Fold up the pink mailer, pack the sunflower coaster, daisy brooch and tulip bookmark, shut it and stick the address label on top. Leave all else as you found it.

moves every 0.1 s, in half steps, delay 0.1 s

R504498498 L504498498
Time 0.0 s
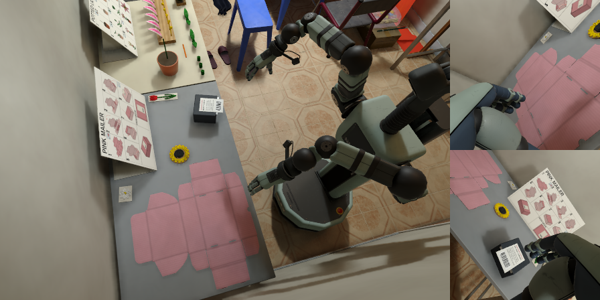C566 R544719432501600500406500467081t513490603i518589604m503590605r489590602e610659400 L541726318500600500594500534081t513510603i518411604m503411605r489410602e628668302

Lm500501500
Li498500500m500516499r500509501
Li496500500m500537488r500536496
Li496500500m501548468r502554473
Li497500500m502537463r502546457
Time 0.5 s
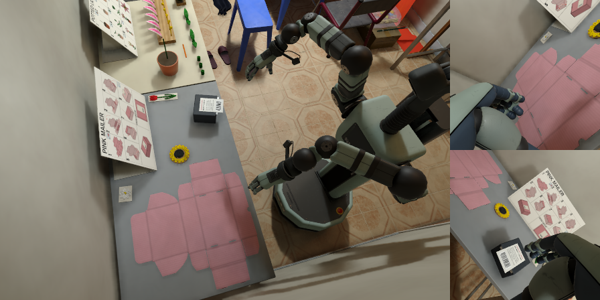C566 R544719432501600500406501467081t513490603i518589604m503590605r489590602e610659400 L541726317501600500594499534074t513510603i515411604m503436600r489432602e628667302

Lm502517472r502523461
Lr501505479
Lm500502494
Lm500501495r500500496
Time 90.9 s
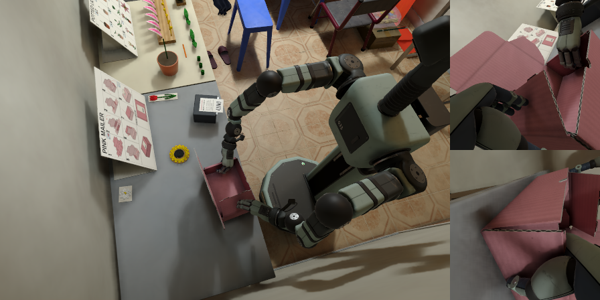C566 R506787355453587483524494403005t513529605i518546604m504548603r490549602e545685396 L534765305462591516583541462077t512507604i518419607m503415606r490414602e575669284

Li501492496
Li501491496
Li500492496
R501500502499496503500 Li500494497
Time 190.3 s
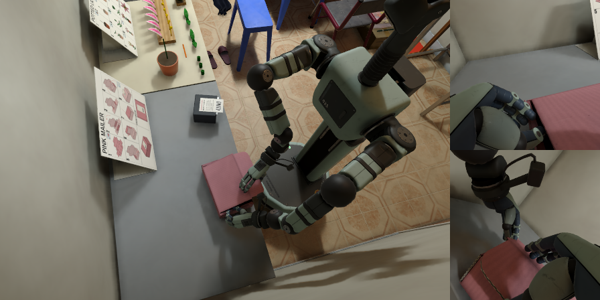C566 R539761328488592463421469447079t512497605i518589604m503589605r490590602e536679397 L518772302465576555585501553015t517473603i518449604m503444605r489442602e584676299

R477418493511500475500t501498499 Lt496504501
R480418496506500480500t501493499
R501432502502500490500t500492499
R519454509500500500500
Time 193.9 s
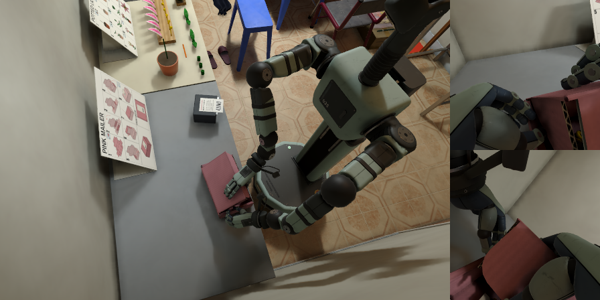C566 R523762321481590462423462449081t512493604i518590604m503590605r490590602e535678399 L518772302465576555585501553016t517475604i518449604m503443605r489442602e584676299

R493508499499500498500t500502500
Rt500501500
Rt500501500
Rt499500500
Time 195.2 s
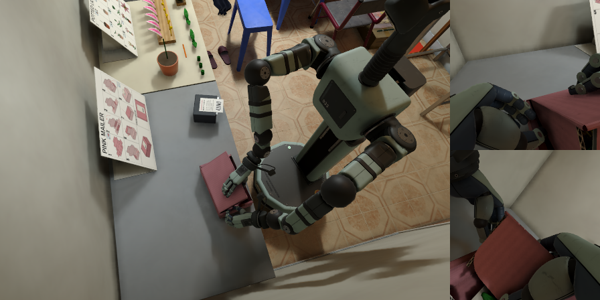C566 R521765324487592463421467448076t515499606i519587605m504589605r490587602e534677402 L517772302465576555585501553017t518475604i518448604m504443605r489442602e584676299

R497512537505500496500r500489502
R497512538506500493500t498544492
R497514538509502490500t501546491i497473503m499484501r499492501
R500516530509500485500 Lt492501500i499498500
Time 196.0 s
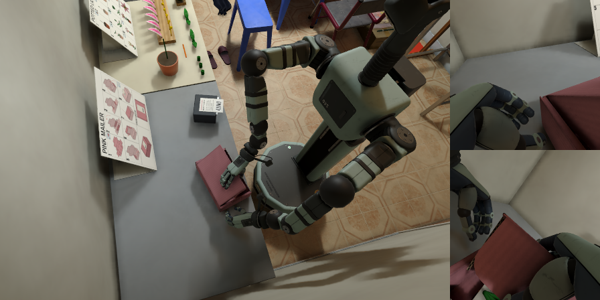C566 R519764332490592463420470447073t512502606i520587605m505589605r490588601e531674409 L518773302466576555585500553023t512478604i517443605m504443605r489442602e584677299

hold
R507522510510500487500
R504522514513500479500t503543492m499484501r499491502
R506522517516500471500 L501498502
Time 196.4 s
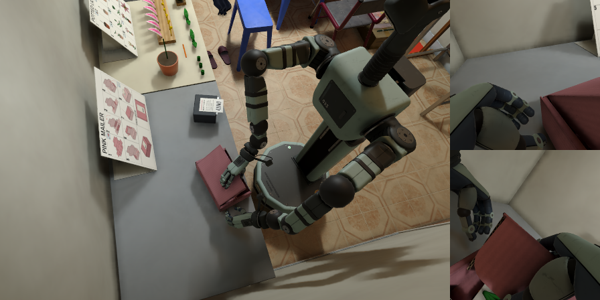C566 R520764332490592463420470447073t512503606i520587605m505589605r490588601e531674409 L518773302466577555585500553024t512479604i518443605m504443605r489442602e584677299

R515528519518500468500t504545491 L501494502
R525532522518500468500 L497488499
R528520514515500469500t505542482i498470495m499473497 L490478491
R533524514516498471500t504534488i499473496m498474498r500495501 L487472482
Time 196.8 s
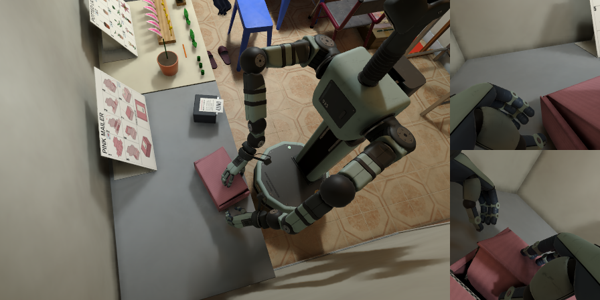C566 R521766334503595468417485446058t512513606i519579607m505586605r490586602e530673411 L518772302466577555585500553024t512479604i518442605m504443605r489442602e584676299

R527526512514498472500t503524492i499478496m498476499r500495501 L493464484
R511516504510500478500t501500500i500497498m499491500 L501460487
Rt498473508m500502502r500479500 L503472497
R505498502504500494500t498476506i500508501m500500501r500476499
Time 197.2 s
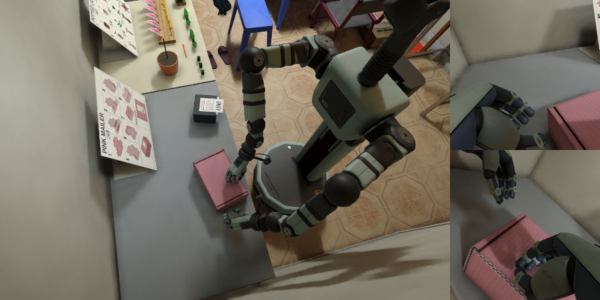C566 R526770336517595475416501445008t515539598i518556604m503564604r490583602e530673411 L516765299466577555585500553024t512479604i518442605m504443605r489442602e585671299

R505496502t499480503i500509501m500502501r499479498
R503496503t499486501i500511501m500505500r499493498
Rt500487500i500511500m500509500r500510500
Rt500488500i500511500m500511500r500516501
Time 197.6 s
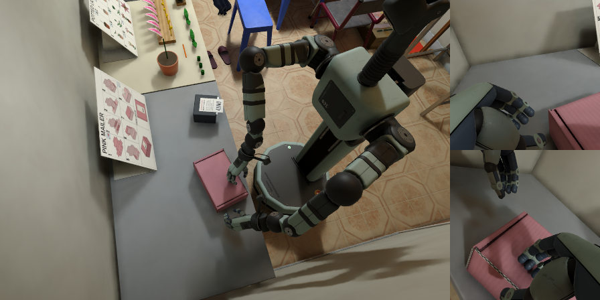C566 R526769336520595477416504446041t513513605i518567606m503567606r489561601e530673411 L516764299466577555585500553024t512479604i518442605m504443605r489442602e586670299

Rt500488500i500511500m500512500r500516501
Rt500490500i500509500m500509500r500513500
Rr500508500
hold
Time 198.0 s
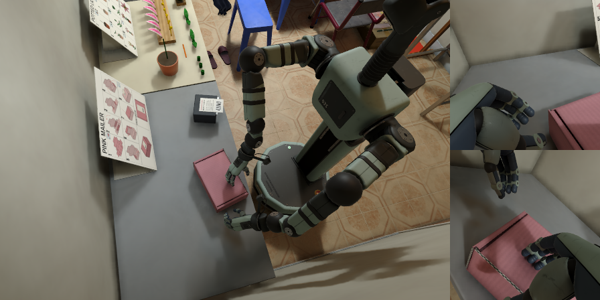C566 R526769337520595477416504445069t512498605i518580606m503580606r489579602e530673411 L516764299466576555585500553024t512479604i518442605m504443605r489442602e586670299

R504502505
R512504508 L503498501
R512496508
R507482506
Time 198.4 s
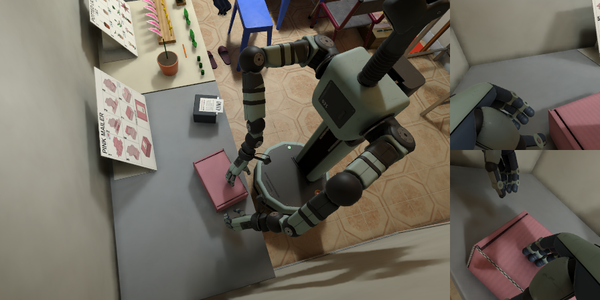C566 R527769337520595477416504446074t512496605i518582605m503582605r489584602e530673412 L516764299466576555585500553024t512479604i518442605m504443605r489442602e586670299

R503460503
R501440502
R501446502
hold
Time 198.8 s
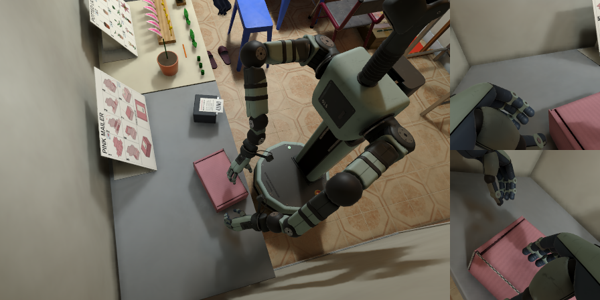C566 R528764337520595477416504445074t512496605i518582605m503582605r489583602e531667413 L516764298466576555585500553024t512479604i518442605m504443605r489442602e586670299

R503494503
hold
hold
B499500495
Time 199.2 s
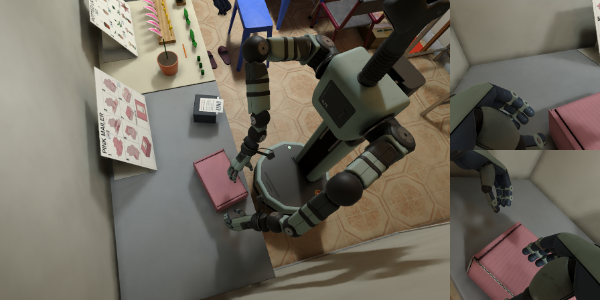C566 R528758338520595477416504445074t512496605i518582605m503582605r489583602e532664414 L516764298466576555585500553024t512479604i518442605m504443605r489442602e586670299

B496500482
B493500465
B490501449
R501498506 B487501439
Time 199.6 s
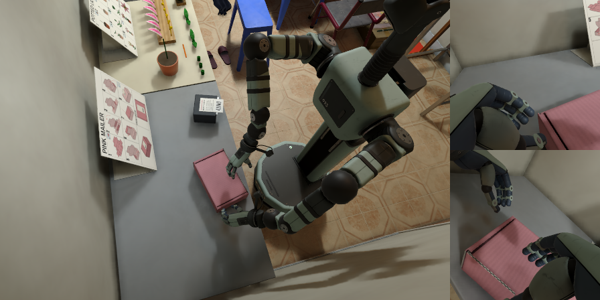C566 R526759343519595476414505450074t512496605i518582605m503582605r489583602e534664420 L513764305469576557588500548024t512479604i518442605m504443605r489442602e582670302

B486501434
L503498501 B487500435
B488500442
B490500454
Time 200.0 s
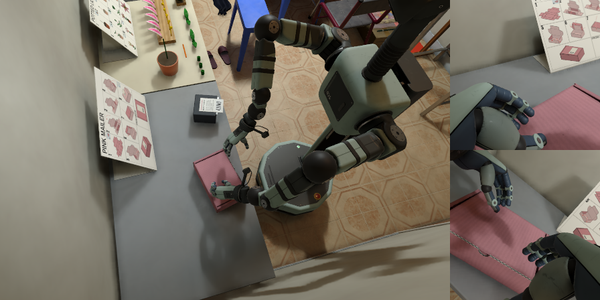C566 R523758368514595473406504467074t512496605i518582605m503582605r489583602e545664441 L503764332480577561595500531024t512479604i518442605m504443605r489442602e570670316

B493501469
B497500486
hold
hold
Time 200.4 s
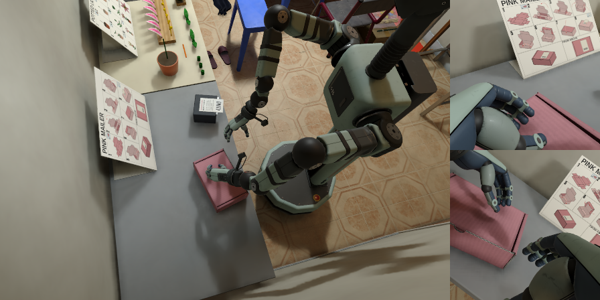C566 R524758380511595471403504476074t512496605i518582605m503582605r489583602e553665451 L500764347486577563598500522024t512479604i518442605m504443605r489442602e565670324

hold
hold
hold
R501494532500506515500t500503500i500497500m500497500r500497500 L508492483491508510500
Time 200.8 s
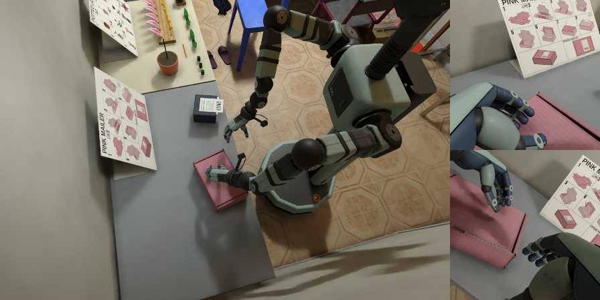C566 R523759380511595472403504476074t512496605i518582605m503582605r489583602e553665451 L499764347486576563598500522024t512479604i518442605m504443605r489442602e565670324

R496492561500510529500t500506500i500493500m500494500r500493500 L510488465484514518500
R495492572499512533500t500509500i500490500m500490500r500490500 L514484457481516522500
R495492572502512534500t500510500i500489500m500489500r500489500 L514484459481518522500
R495492572502512534500t500510500i500489500m500488500r500489500 L514484459481518522500
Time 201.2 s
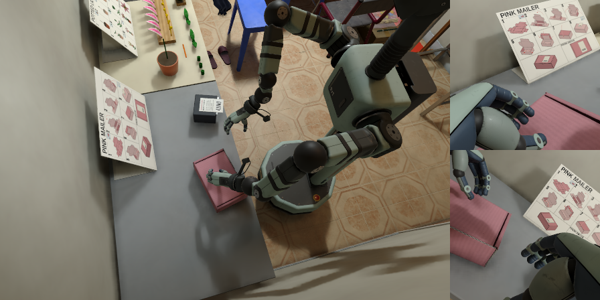C566 R522758388497596471402491481066t513500605i518577606m503578605r489579602e553663456 L501763341484580558598509515024t512479604i518442605m504443605r489442602e566669321

R495494572500512535500t500510500i500489500m500489500r500489500 L514486457481518522500
R495494572500512535500t500509500i500495500m500495500r500495500 L514486457479518522500
R495496572499512533500t500508500i500495500m500495500r500495500 L514486459479518522500
R494494570499512533500t500503499i500496499m500497499r500496500 L514484459481516522500
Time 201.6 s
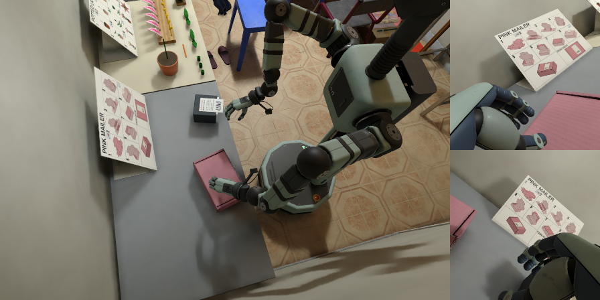C566 R519756405467591474407464490039t513513605i518563606m503564606r489565602e554664462 L504760331477585547596528497024t512479604i518442605m504443605r489442602e568670317

R494492570502514534500t501517496i500487497m500492498 L514486457481516522500
R493492569503514536500t500501500i500499500m500499500r500498500 L513486455482518523500
R493494569500512535500t501509499i500496500m500498500 L514488457483518521500
R494494560500508529500t499494501i500506501m500502501 L513490466484514518500
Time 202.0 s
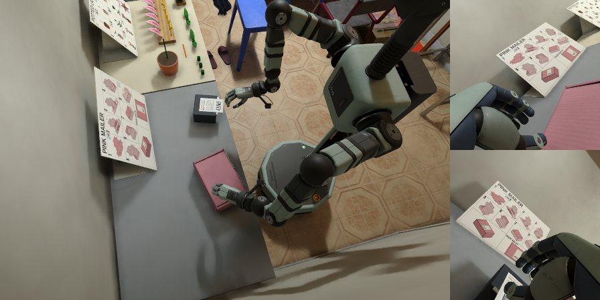C566 R517755420444580479418442499020t513524603i518555604m503558604r490561602e553662452 L506757321468587538589542480024t512479604i518442605m504443605r489442602e570672311

R496496545501508522500 L509490476487512515500
R500498529499506513500 L506492489
Rm500501500
hold
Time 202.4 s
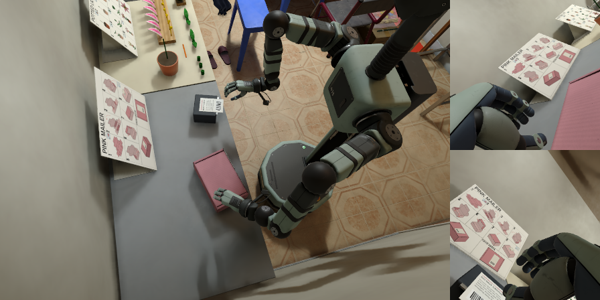C566 R515753430430570482429430503029t512519604i518560605m503560605r490561602e552667447 L507755315462586533582548468024t512479604i518442605m504443605r489442602e572674308

hold
R504532498
R505564496
R498578496500502500500
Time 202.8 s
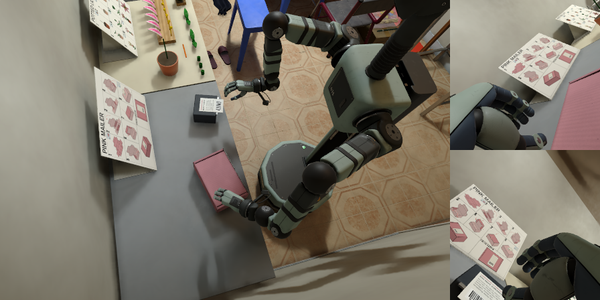C566 R516756430430569482429429503030t512518604i518561605m503561605r490561602e551670447 L508755315462586533582548469024t512479604i518442605m504443605r489442602e572674307

R488570497
R474548501
R466522502
R464508503
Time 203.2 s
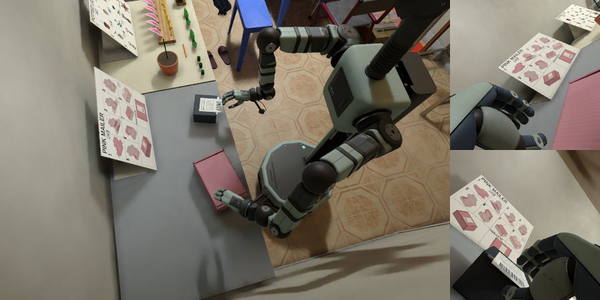C566 R512770429430569483429429504030t512518604i518561605m503561605r490561602e549684445 L507755315463586533582548469024t512479604i518442605m504443605r489442602e572674307

R470502502 L503498501
R482500504
hold
hold
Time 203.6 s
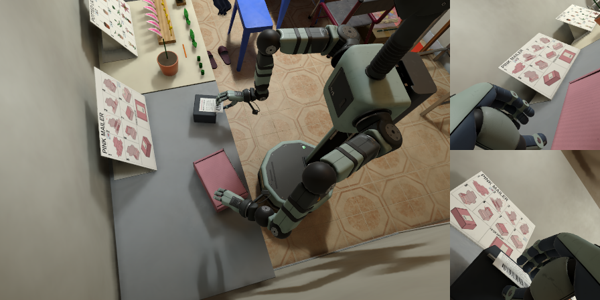C566 R506772429430569483429429504030t512518604i518561605m503561605r490561602e549685444 L507755315462586533582548469024t512479604i518442605m504443605r489442602e572674307

hold
R503498501
Rt500501500i500499500m500498500r500498500
Rt500504500i500496500m500495500r500495500
Rr500495500
Rt500504500i500496500m500495500r500495500
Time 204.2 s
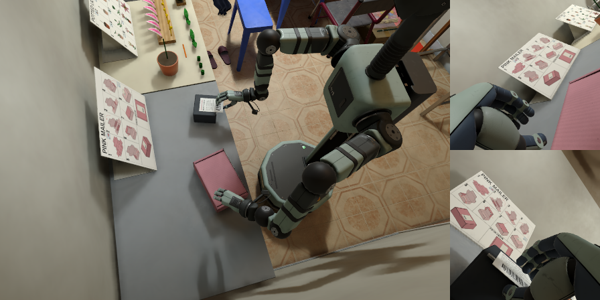C566 R506771429430569483429429504026t512520604i518559605m503558605r490558602e549684444 L507755315463586533582548469024t512479604i518442605m504443605r489442602e572674307

Rt500503500i500496500m500495500r500495500
Rt500503500i500496500m500495500r500495500
Rt500503500i500496500m500495500r500495500
Rt500503500i500496500m500495500r500495500
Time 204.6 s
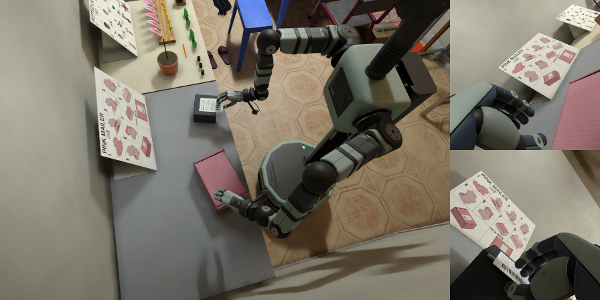C566 R506771429430569483429429504017t512524604i518554605m503552605r490552602e549684444 L507755315462586533582548469024t512479604i518442605m504443605r489442602e572674307

Rt500503500i500496500m500495500r500495500
Rt500504500i500496500m500495500r500495500
Rt500504500i500496500m500495500r500494500
Rt500504500i500496500m500500499
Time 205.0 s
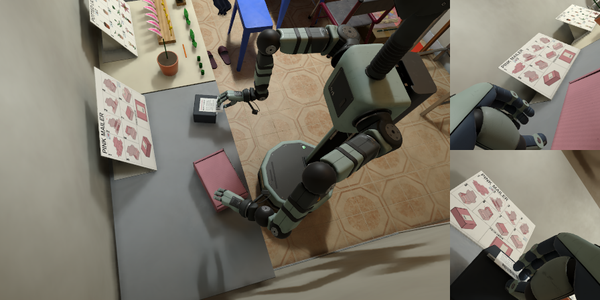C566 R506771429430569483429429504010t512526604i518549605m503548606r489546602e549684444 L507755315462586533582548469024t512479604i518442605m504443605r489442602e572674307

Rt500501500i500496500m500500499r500499499
Ri500496500
Ri500495500
Rt501504499i500499500
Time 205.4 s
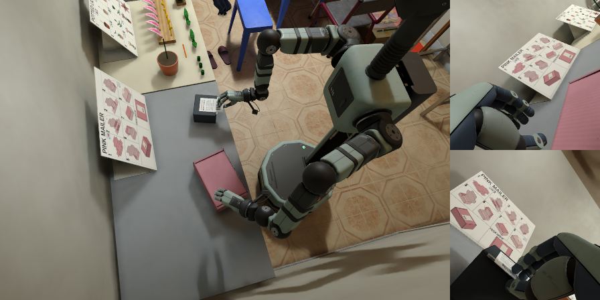C566 R506771429430569483429429504007t512527605i518546605m503547605r489546603e549684444 L507755315462586533582548469024t512479604i518442605m504443605r489442602e572674307

Rt501509498i500498499m500498500
Rt501513497i500497498m500497499
R501498502t501509498i500498499m500498499
R499488503t501506498
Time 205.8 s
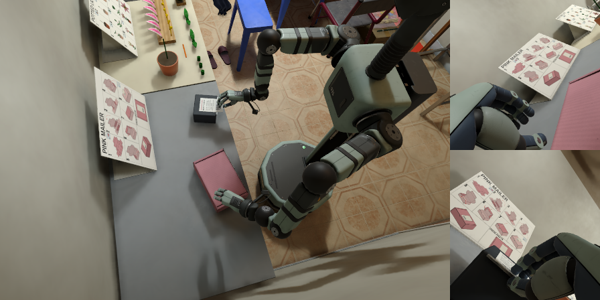C566 R506771429430569483430429504003t513531604i518544605m503548606r489547602e549684444 L508755315462586533582548469024t512479604i518442605m504443605r489442602e572674307

R495474502i499497498m500497498r501498499
R490458502t500505499i499495498m500497499
R490444502t500505499i499495498r500499500
R486432502
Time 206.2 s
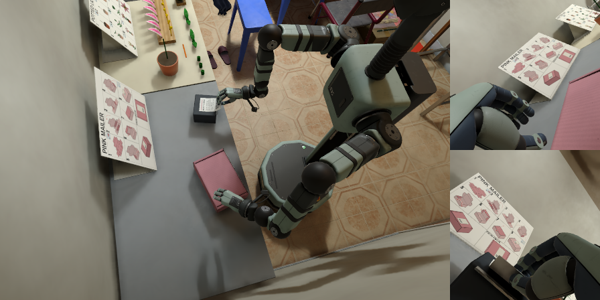C566 R505766429430569483429429504000t513534603i517543604m503545604r490545602e549679445 L507755315463587533582548469024t512479604i518442605m504443605r489442602e572674307

R481424502
R481416491500498500500t500506498i500495498m500498499
R482416475500496500500
R490446443500490500500r500499500
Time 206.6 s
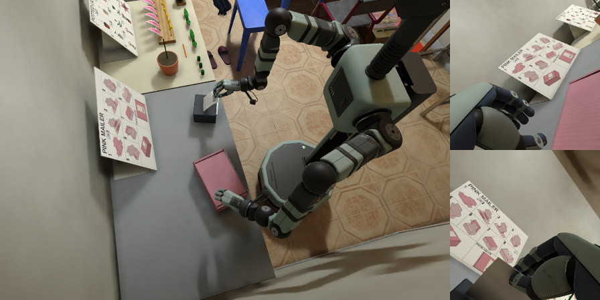C566 R500751429430569482429429503000t513534604i517543604m503545604r489545602e553664446 L507755315462586533582548469024t512479604i518442605m504443605r489442602e572674307

R499480415500484500500
R502496401502482499500
R503500398501482497500
R503500398499482498500
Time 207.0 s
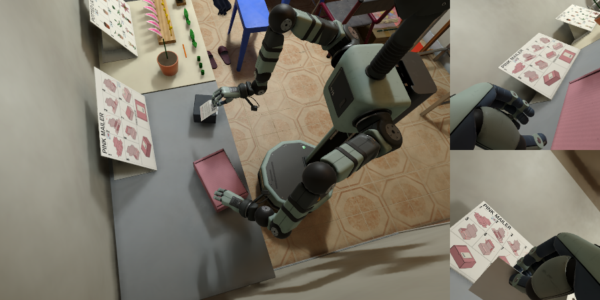C566 R499744409433570475429430494000t513534604i517543604m503544604r489544602e555659444 L507755315463586533582548469024t512479604i518442605m504443605r489442602e572674307

R503502400500482500500
R503500400500482500500
R503500400499482498500
R503500398499480498500e512514438
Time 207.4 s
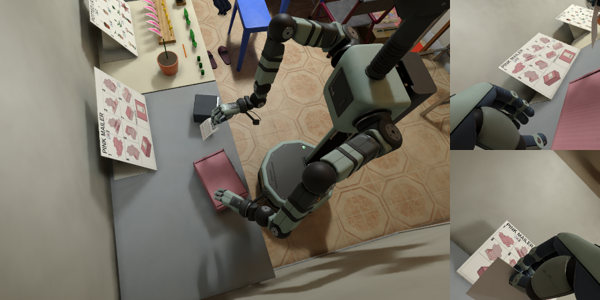C566 R500744387437570467430430485000t513534604i517543604m503544604r489544602e555662437 L507755315462586533582548469024t512479604i518442605m504443605r489442602e572674307

R503500398500480500500e514516434
R503500400500482500500e508524450
R503500400499482498500e499530474
R503500400499482498500e493540485
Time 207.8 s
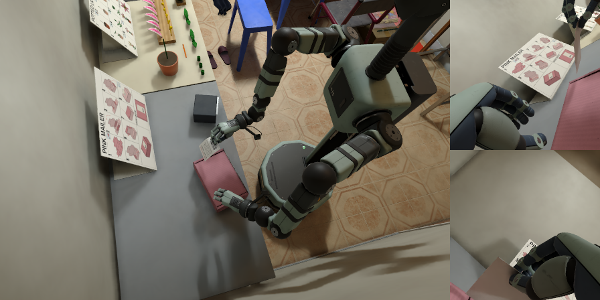C566 R500745367442571459431431477000t513534604i517543604m503544604r489544602e557665425 L507755314462586533582548469024t512479604i518442605m504443605r489442602e572674307

R503500404499482498500e491548489
R503500418500484500500e492546493
R503498437500488500500i500496499m501497499r500499500e492542497
R503498468e496526500
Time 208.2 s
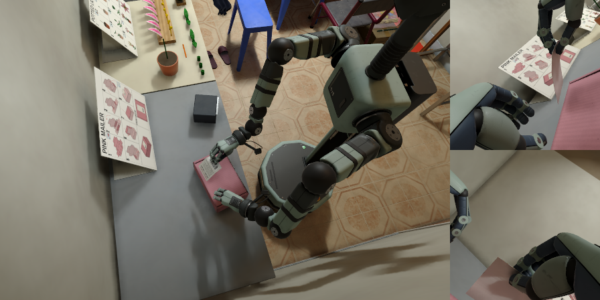C566 R501745344449572452434432467000t513534604i517543604m503544604r489544602e556674423 L507755315463586533582548469024t512479604i518442605m504443605r489442602e572674308

R503496492e498512501
hold
R502498504
R504502505500498500500
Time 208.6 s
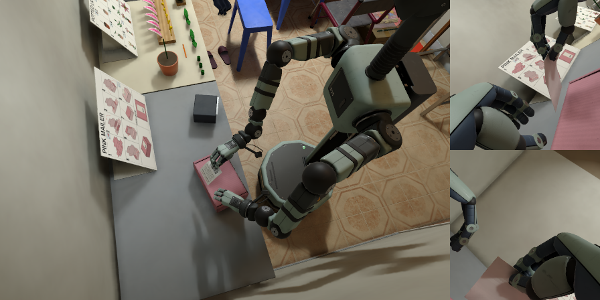C566 R501745342450572451435432467000t513534604i518543605m504544604r489543602e555677423 L507755315462586533582548469024t512479604i518442605m504443605r489442602e572674308

R518518507
R529532511e496524500
R526538510e493538503 L503496503
R517534508e496536500 L499496507
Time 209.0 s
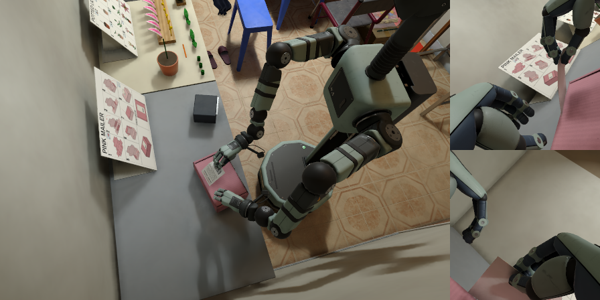C566 R505750343451572451435432466000t513533604i518543605m504544604r489543602e555679423 L507755314463586533582548469024t512479604i518442605m504443605r489442602e572674308

R516534511 L484504529501502502500
R521534513t501509497m500498500r500499500 L468514551
R526536515 L461518564501502502500
R526534515e501528497 L458516567502502504500
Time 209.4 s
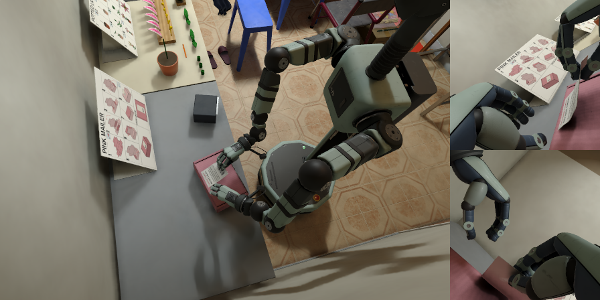C566 R508758345451572451435432466000t513533604i518543605m504544605r489543602e555684423 L502757321462586534581549468024t512479604i518442605m504443605r489442602e570675310

R521530513i499495498e495532504 L459516564500502504500
R516528511m500497499r500499500 L462514563501502502500
R511522506 L467510554501502502500
R511520504 L475510542501502502500
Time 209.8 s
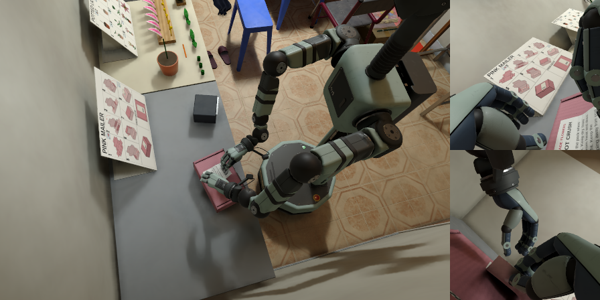C566 R512764347451572451435432466000t513533604i517543605m504543605r489542602e554689422 L493761335461585536580550467024t512479604i518442605m504443605r489442602e566680317

R505510502r500499500 L486504524
hold
hold
R503498503
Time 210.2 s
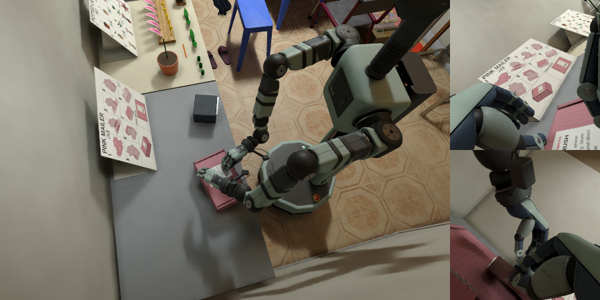C566 R513767347451572451435432466000t513533604i517542605m504543605r489542602e555691421 L490762338461585536579551467024t512479604i518442605m504443605r489442602e564683320

hold
hold
hold
R502498504
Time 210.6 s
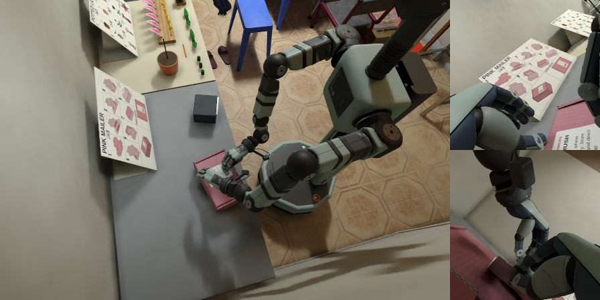C566 R513767347451572451435432466000t513533604i517542605m504543605r489542602e555691421 L490762338461585536579551467024t512479604i518442605m504443605r489442602e564683320

hold
hold
R502496504 L503504503
R502494504 L506514504
